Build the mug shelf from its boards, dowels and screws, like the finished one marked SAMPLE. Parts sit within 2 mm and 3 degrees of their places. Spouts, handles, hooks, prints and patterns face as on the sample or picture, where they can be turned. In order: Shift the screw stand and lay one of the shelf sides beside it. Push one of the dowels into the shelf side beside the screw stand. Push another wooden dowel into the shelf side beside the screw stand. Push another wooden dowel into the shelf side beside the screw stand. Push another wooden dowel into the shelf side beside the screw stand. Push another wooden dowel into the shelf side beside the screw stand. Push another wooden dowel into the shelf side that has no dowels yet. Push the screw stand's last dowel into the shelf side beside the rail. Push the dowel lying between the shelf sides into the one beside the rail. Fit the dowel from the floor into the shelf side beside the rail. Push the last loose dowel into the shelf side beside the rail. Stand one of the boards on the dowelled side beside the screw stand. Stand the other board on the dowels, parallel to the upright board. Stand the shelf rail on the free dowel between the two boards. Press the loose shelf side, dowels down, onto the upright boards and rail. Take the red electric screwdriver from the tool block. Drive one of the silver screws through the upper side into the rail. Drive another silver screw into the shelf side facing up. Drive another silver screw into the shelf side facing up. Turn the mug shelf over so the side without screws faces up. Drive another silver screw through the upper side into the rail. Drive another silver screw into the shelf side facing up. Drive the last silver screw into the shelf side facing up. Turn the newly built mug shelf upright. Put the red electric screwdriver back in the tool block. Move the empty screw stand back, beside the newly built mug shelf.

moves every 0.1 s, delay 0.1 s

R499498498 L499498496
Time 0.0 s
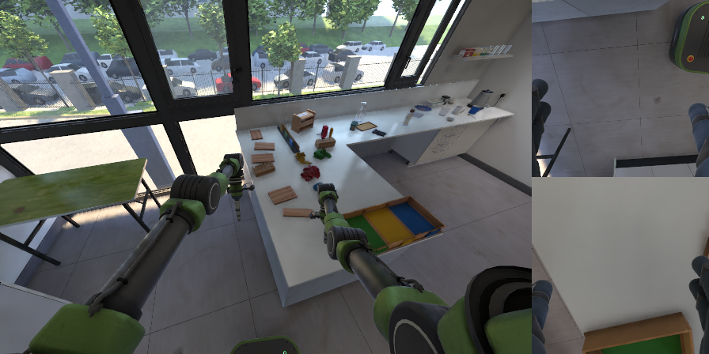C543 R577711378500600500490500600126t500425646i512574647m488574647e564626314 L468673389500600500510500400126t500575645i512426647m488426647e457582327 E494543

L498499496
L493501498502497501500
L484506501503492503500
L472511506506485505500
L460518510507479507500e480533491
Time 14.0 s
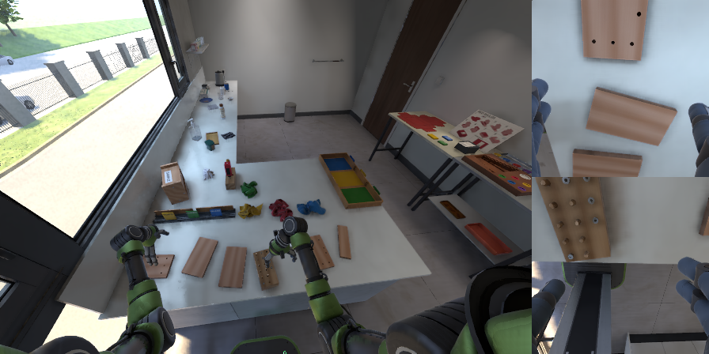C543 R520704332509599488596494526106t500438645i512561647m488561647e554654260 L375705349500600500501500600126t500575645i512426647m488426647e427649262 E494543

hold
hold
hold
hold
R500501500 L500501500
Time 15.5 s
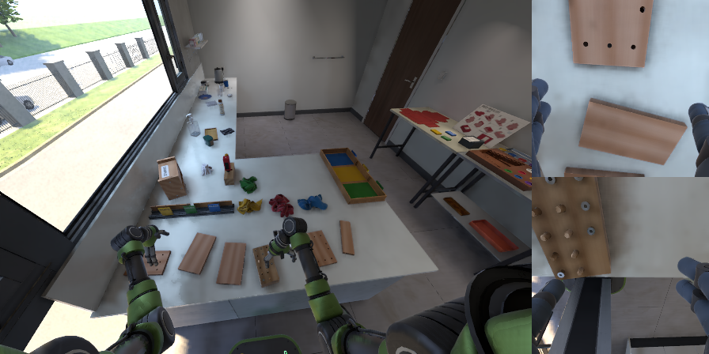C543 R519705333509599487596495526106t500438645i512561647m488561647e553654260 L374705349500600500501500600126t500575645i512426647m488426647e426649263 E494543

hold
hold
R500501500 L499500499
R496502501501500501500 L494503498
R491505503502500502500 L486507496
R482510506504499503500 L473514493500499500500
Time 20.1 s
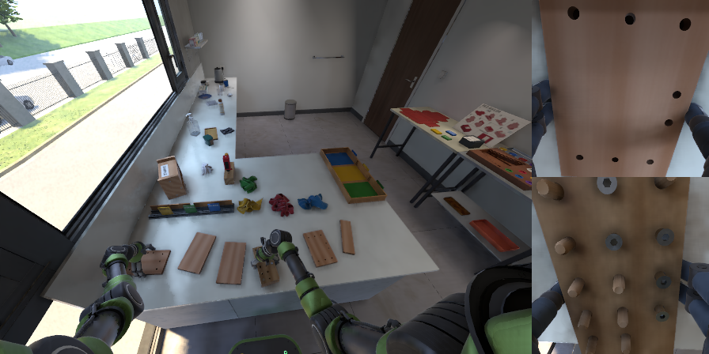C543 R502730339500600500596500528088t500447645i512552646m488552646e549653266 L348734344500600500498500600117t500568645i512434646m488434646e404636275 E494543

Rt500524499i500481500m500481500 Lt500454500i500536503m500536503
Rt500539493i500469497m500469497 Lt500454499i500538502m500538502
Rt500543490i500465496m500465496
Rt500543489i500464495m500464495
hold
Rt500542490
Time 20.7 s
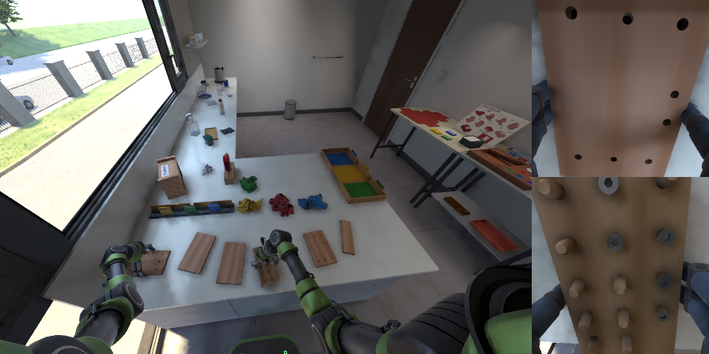C543 R502730339500600500596500528083t500451645i512551647m488551647e549653266 L348734344500600500498500600113t500564646i512434647m488434647e405636275 E494543

hold
hold
hold
R501490499 L501489499
R501480500 L502479499
R501469506500505500500 L506466499501502502500
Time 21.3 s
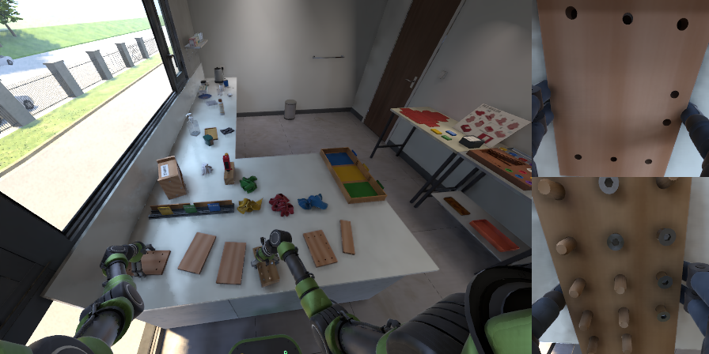C543 R502730339500600500596500528083t500451645i512551647m488551647e549653266 L348733344500600500498500600113t500564646i512434647m488434647e405636275 E494543

R500464512501511500500 L515458498501506504500
R500470523501521500500 L531457497503513509500
R499481533500530500500 L547459496504520513500
R499491541500536500500 L560464495505526517500
R498496544500538500500 L565465496505529518500
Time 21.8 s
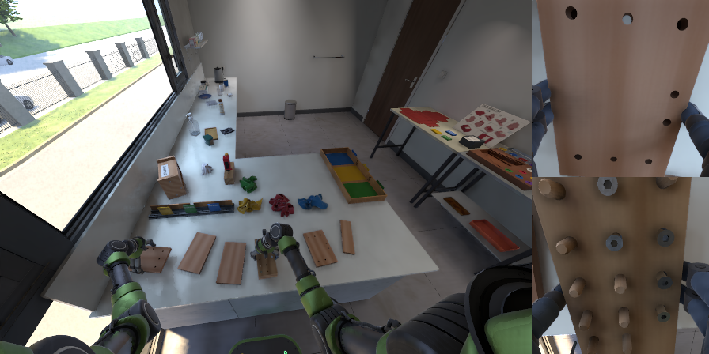C543 R502719346500600500600500509083t500451645i512551647m488551647e549653266 L356719344492600503510498599113t500564646i512434647m488434647e419647264 E494543

R498497544501539501500 L567468496505531518500
R497497544501539500500 L568470496504531516500
R497497544501539500500 L569473496502532515500
R497497543501539500500 L569476495501533514500
R497497543501539500500 L569479495500534513500
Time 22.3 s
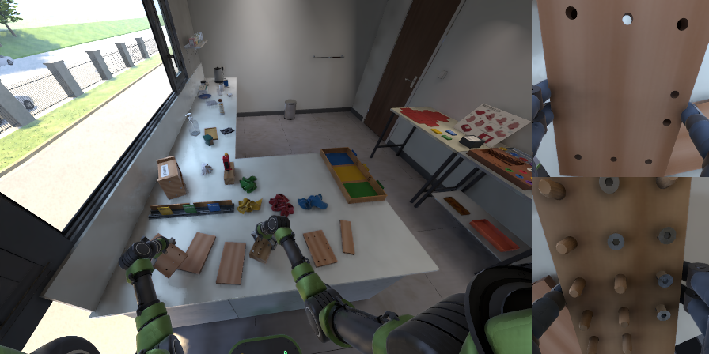C543 R500719364500600499589499454083t500451645i512551647m488551647e545650276 L382706342472594517552500586113t500564646i512434647m488434647e439654247 E494543

R498499542501537500500 L570482495499535512500
R498507534501530500500 L570484495498536511500
R499516524501522500500 L569487494498536511500
R500523512501512500500 L564490494498534510500
R500524504 L557493494498530508500
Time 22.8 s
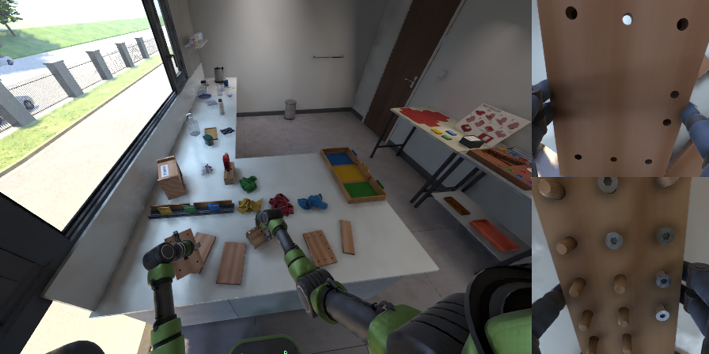C543 R499722380500600499557499418083t500451645i512551647m488551647e540644288 L411699341467589531585514550113t500564646i512434647m488434647e447655234 E494543

R500519500 L545494496498523506500
R500513498 L532496497499517504500
R500506499 L518497498
L508498499
L503498499500502500500
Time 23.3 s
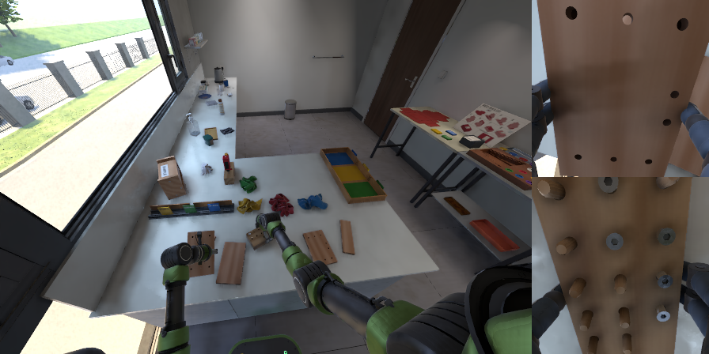C543 R499730382500600500553500415083t500451645i512551647m488551647e538642292 L429697340470587540595523520113t500564646i512434647m488434647e447655230 E494543

hold
hold
hold
hold
hold
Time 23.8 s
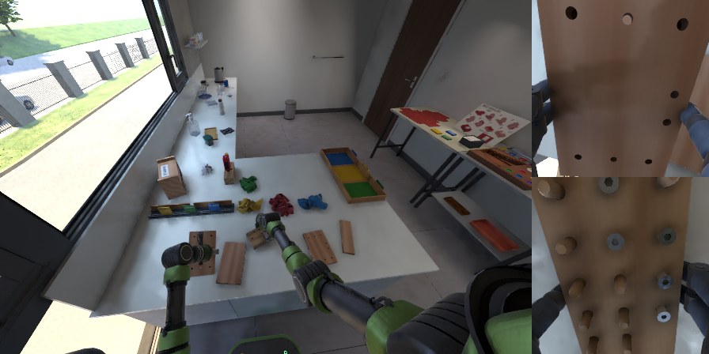C543 R499730382500600500554500416083t500451645i512551647m488551647e538642293 L429697340471587540596524518113t500564646i512434647m488434647e447655230 E494543

L500499499
hold
hold
R501501499t500522498i500481499m500481499
Rt500499500i500500501m500500501
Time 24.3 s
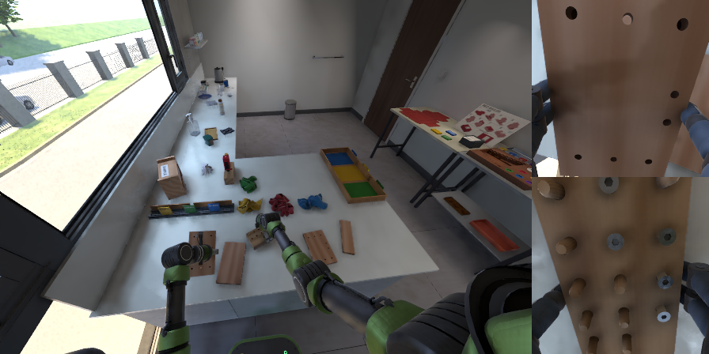C543 R499730382500600499554500416083t500451645i512551647m488551647e538642293 L429697340471587540596523518113t500564646i512434647m488434647e447655230 E494543

R501500499t500499500i500501500m500501500
Rt500498500i500503500m500503500
Rt500497500i500503500m500503500
Rt500491500i500508500m500508500
Rt500488500i500509500m500509500
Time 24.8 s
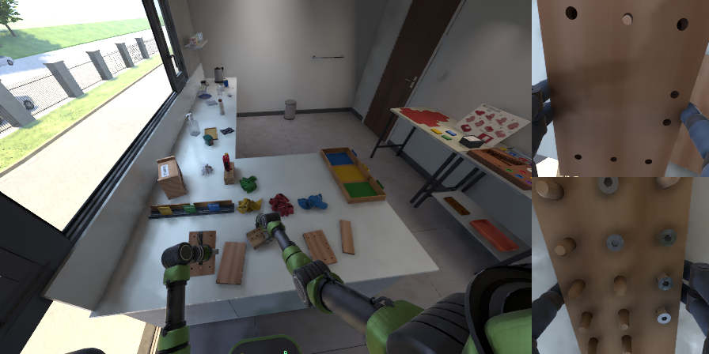C543 R499730382500600500554500416091t500447645i512555647m488555647e538642292 L429697340471587540596523518113t500564646i512434647m488434647e447655230 E494543

Rt500491501i500505500m500505500
Rt500497501
hold
R501495499t500501500 L503499499500501500500
R501487499 L509500498500505501500
R501476499 L520501498499511502500
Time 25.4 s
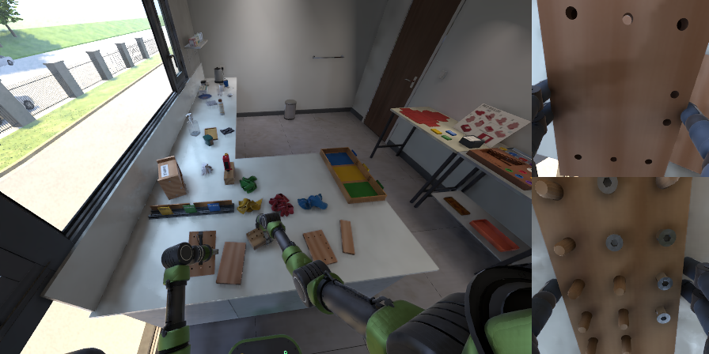C543 R499730382500600500554500416106t500438646i512561647m488561647e538642292 L429697340471587540596523518113t500564646i512434647m488434647e447655230 E494543

R500466499 L531502497498517504500
R503460499 L543503497497524505500
R507458497 L552505497497529506500
R521463493 L558507498496533506500
R538472486 L561509498496535506500
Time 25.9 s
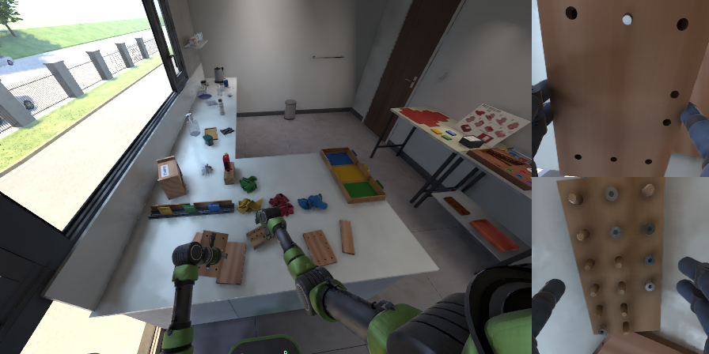C543 R500717382500600500554500416106t500438645i512561647m488561647e540645288 L442699339477587544595529493113t500564646i512434647m488434647e447655230 E494543

R554481481 L562512498495536506500
R563486478 L562515498494536505500
R566488478 L562517499493535505500
R566489477 L562519499491534505500
R565489477 L561521499489533504500
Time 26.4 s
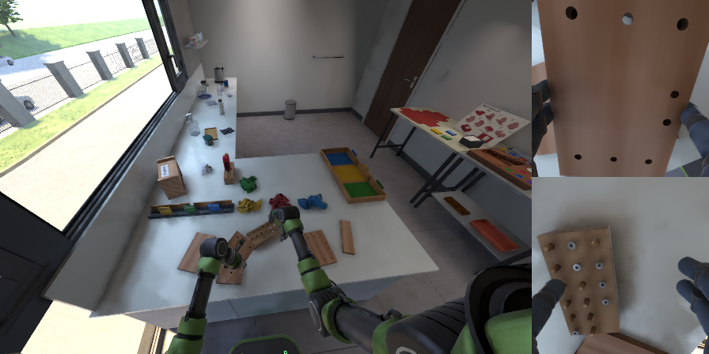C543 R520708375499600500554500416106t500438645i512561647m488561647e549651276 L468704339492589546577534446113t500564646i512434647m488434647e446655238 E494543

R565489477 L559523500485532504500
R565488477 L556524500482531505500
R565488478 L554525500479529506500
R565488478 L552526500478527506500
R565488477 L550527500478526505500
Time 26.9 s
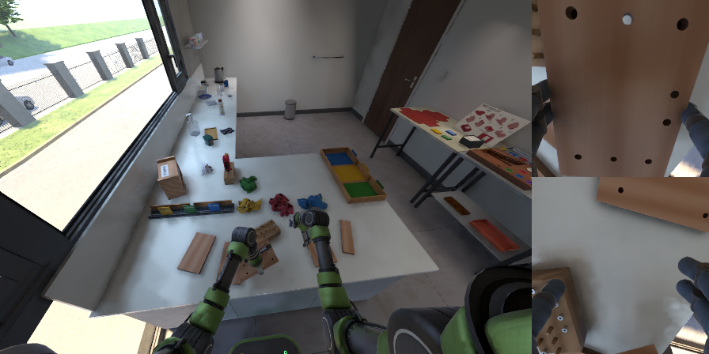C543 R547704366499600500554501416106t500438645i512561647m488561647e556654264 L492715339503596526541523412113t500564646i512434647m488434647e454652259 E494543

R565488477 L543527500481522504500
R564488477 L532528499486516503500
R564488477 L519528497492510502500
R563488477 L508526497496505501500
R563488477 L501522497
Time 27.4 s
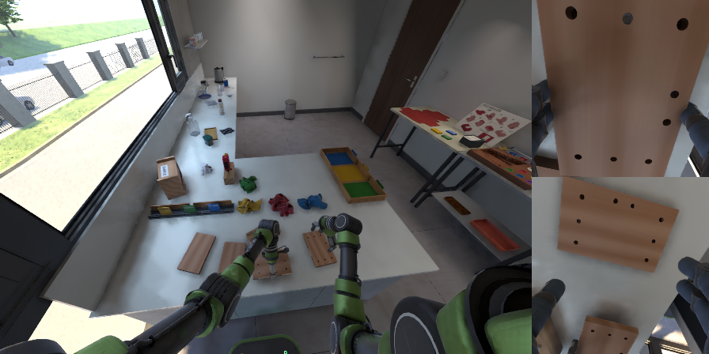C543 R574699357499600500554501416106t500438645i512561647m488561647e558654259 L509727338500600501512501401113t500564646i512434647m488434647e469639283 E494543

R563487477 L498515498
R563488478 L498509498
R561488479
R553490481
R541492485
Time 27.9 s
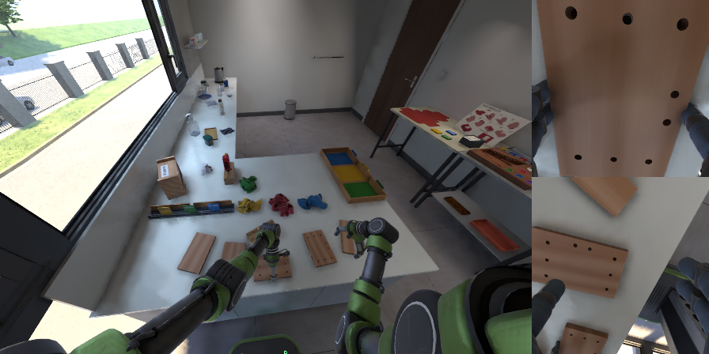C543 R600695348499600500554501416106t500438645i512561647m488561647e564654261 L510734338500600500511500401113t500564646i512434647m488434647e473634290 E494543

R527495490
hold
L498501498
hold
R499498499
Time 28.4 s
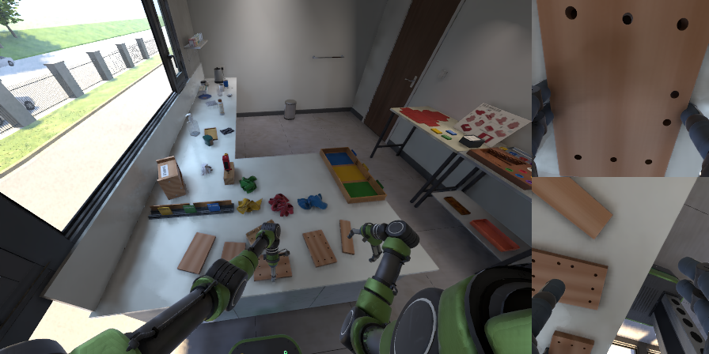C543 R612693344500600500554500416106t500438645i512561647m488561647e567653263 L510734339500600500510500401113t500564646i512434647m488434647e473633290 E494543

hold
Lt500467501i500530503m500529503
Lt500489502i500510502m500510502
Lt500501500i500499500m500499500
L498500497t500502500i500498500m500498500
Lt500502501i500497501m500497501
Lt500503501i500496501m500497501
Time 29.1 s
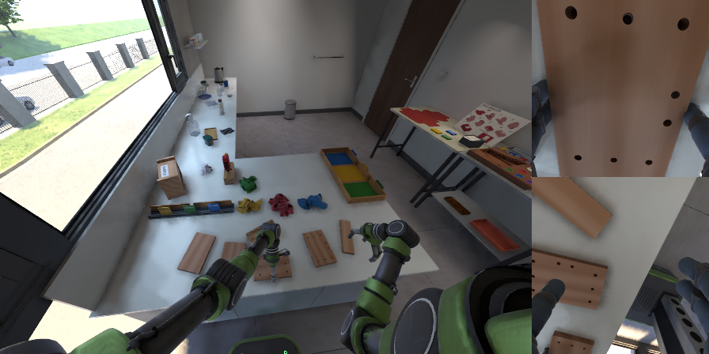C543 R612693344500600500554500416106t500438645i512561647m488561647e568653263 L510734339500600500510500401118t500567645i512431646m488431646e473633290 E494543

Lt500508500i500495500m500495500
Lt500509499
Lt500508498i500497499m500496499
Lt500503500i500499500m500499500
Lt500499500
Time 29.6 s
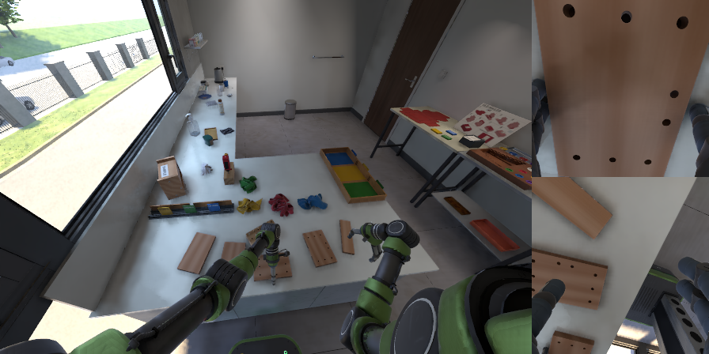C543 R612693344500600500554500416106t500438645i512561647m488561647e568653263 L509734338500600500511500401126t500577645i512426647m488425646e473634290 E494543

L499499499i500501500m500501500
L499498499
L499491499t500499500m500501500
L499482499
L499475498
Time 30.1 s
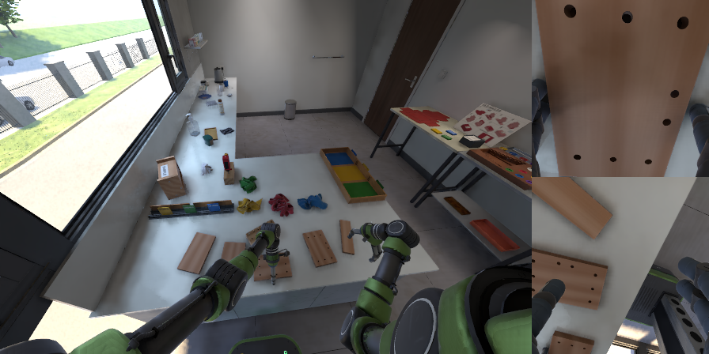C543 R612693344500600500554500416106t500438645i512561647m488561647e568653263 L509734338500600500511500401126t500575645i512426646m488426646e473634289 E494543

L499474498
L499481498
hold
hold
hold
